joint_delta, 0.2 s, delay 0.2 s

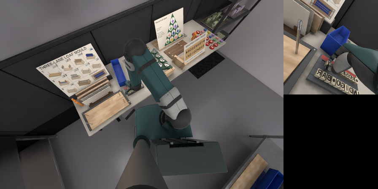R joints -36 59 123 -40 13, 416 284 36, -5 13 -99, 90 43 1, 3, tips 16 34 124, 16 60 125, 6 45 62. Torso joints 827. Base. Head -3 68. Camera -5 169 893, 38 -2 -93, -5 -100 0

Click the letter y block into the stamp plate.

R499495504505500497t504531486i506471485m500499501 T499
